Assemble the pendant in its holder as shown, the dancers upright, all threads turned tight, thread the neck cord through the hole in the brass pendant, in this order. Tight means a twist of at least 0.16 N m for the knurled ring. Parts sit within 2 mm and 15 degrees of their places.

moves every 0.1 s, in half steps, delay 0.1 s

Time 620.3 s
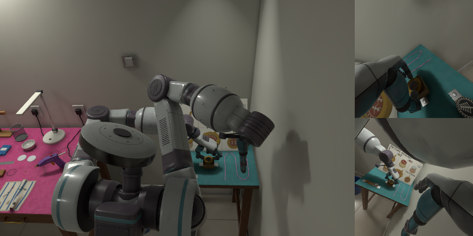C537 R546692440499600500520501598119t521486652i530630654m506630655e473648494 L518776517500600501401500516025t523473634i525411635m509444578e381708530

L498504496499580502500
L498504496497588503500
L498504496499598504500
L498504496499604504500e605510488
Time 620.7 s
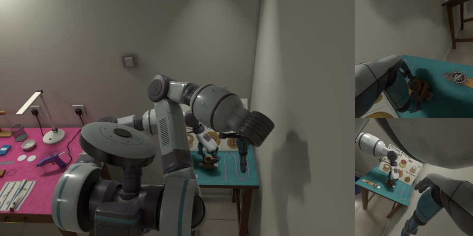C537 R546692441499600499520501598119t521486652i530630654m506630655e473649494 L519776517501600501423500563026t523473634i525411635m509444578e390725529

L498502496500590503500
L498502496500568503500
L497502497500540503500t503494498e545490494
L497502497
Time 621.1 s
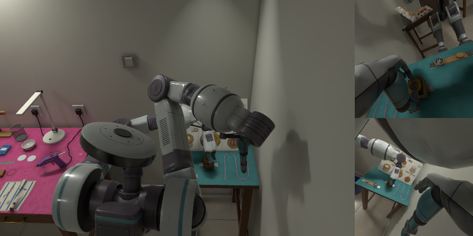C537 R546692440499600499520501598119t521486652i530630654m506630655e473649494 L519776517502600500481500598026t523474634i525411635m509444578e408726527

hold
hold
Lt501496499i500503499
Lt500499500i500501500
Lt500501500i500499500
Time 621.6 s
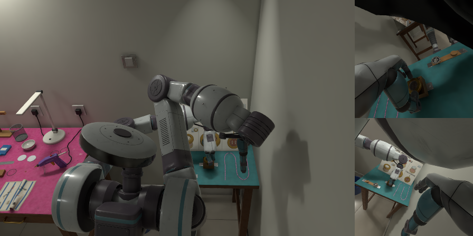C537 R546692440499600500520501598119t521486652i530630654m506630655e473649494 L519776517501600500488500599026t524474634i525411635m509444578e411725527

hold
Lt501502500i500498500
Li500498500
L500500500500492500500
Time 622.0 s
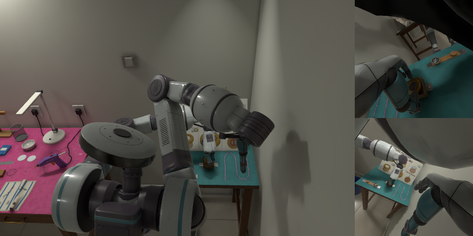C537 R545692440499600500520501598119t521486652i530630654m506630655e473649494 L518777516500600500488500599028t523475634i525410635m509444578e410725527

L500498500500470500500m500501505
L499496502500442500500t500500499m500502509
L497496503500412500500e407498513
L497494503500396500500m500500507
